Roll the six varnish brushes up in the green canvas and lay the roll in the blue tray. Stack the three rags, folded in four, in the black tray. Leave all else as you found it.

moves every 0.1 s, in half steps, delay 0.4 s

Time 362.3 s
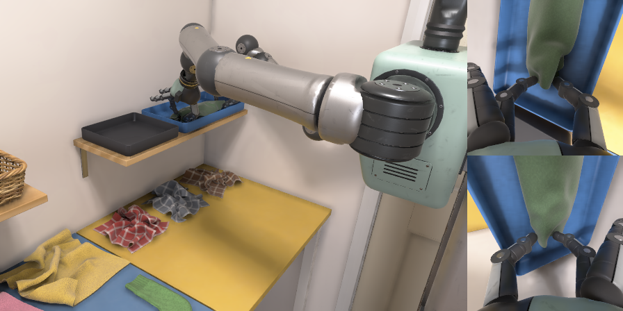C524 R499603605468590529423458547025t500478645i523602629m500520646r477602629e577596538 L468603557481585549584540463024t500522645i523399631m500480647r477399631e499542449

R508476498505500503500 L500476487505498503500
R511472492506500506500 L503472481507498504500
R514468487508498506500 L508466477508496506500
R516464483510498507500 L511464472508496506500
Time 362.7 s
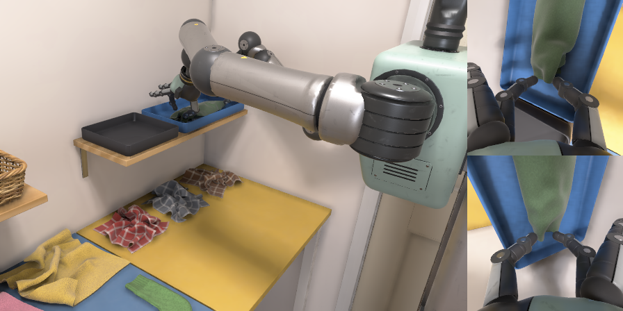C524 R500599605466589531423455545025t500478645i523602629m500520646r477602629e577596538 L467598556478583551583543465024t500522645i523399631m500480647r477399631e496542445

R518462483511498508500 L513462471510496507500
R520464483511500508500 L511464470510494507500e481492463
R517466484510500507500 L512468473510494507500
R515470488508498506500 L509470478508496506500
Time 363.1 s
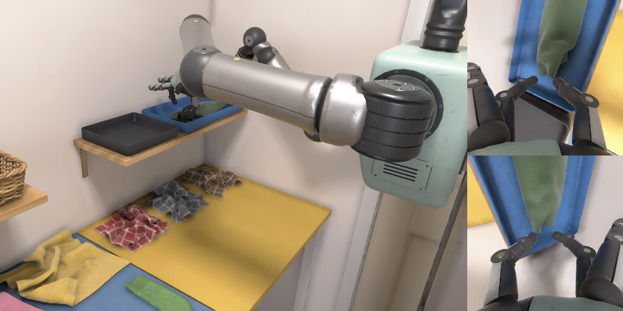C524 R502592604462585535425449542025t500478645i523602629m500520646r477602629e578598536 L468592552474580555582548470024t500522645i523399631m500480647r477399631e491541438

R510478490506498506500 L506480485504498505500
R506488494 L505486491504498502500
L503494495502500501500
hold
